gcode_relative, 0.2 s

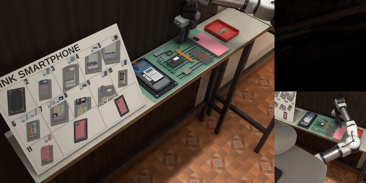R 811 18 14, 4 1 -100, 9 -100 -1, 16. Base. Camera 95 782 783, 55 -40 -74, -58 -81 1

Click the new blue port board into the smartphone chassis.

G91 G1 X-0.1 Y0.1 Z-0.5 A0.0 B0.0 C0.0 S6.9
